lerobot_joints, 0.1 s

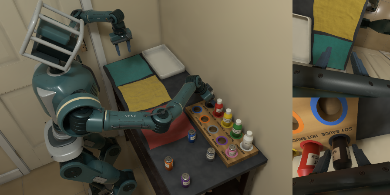R joints 74 20 -80 59 -125 61 -138, 694 -143 861, 52 2 -85, -4 100 0, 56. L joints 107 61 -86 119 -74 102 -30, 373 246 1056, 1 -1 -100, -100 -1 -1, 50. Torso joints 369. Base. Camera 89 -1001 1897, 21 69 -69, 92 -38 -11
{"right_j1.pos": 74.2, "right_j2.pos": 19.9, "right_j3.pos": -80.5, "right_j4.pos": 58.6, "right_j5.pos": -125.4, "right_j6.pos": 61.0, "right_j7.pos": -137.9, "right_grip.pos": 51, "left_j1.pos": 107.3, "left_j2.pos": 61.3, "left_j3.pos": -86.2, "left_j4.pos": 119.4, "left_j5.pos": -73.6, "left_j6.pos": 101.6, "left_j7.pos": -29.5, "left_grip.pos": 46, "t1.pos": 369.0, "forward.pos": 0.0, "left.pos": 0.0, "turn_left.pos": 0.0}

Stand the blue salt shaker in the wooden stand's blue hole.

{"right_j1.pos": 74.5, "right_j2.pos": 20.4, "right_j3.pos": -80.4, "right_j4.pos": 59.9, "right_j5.pos": -125.4, "right_j6.pos": 61.7, "right_j7.pos": -137.3, "right_grip.pos": 51, "left_j1.pos": 107.4, "left_j2.pos": 61.3, "left_j3.pos": -86.2, "left_j4.pos": 119.4, "left_j5.pos": -73.5, "left_j6.pos": 101.6, "left_j7.pos": -29.5, "left_grip.pos": 46, "t1.pos": 369.0, "forward.pos": 0.1, "left.pos": 0.0, "turn_left.pos": 0.0}
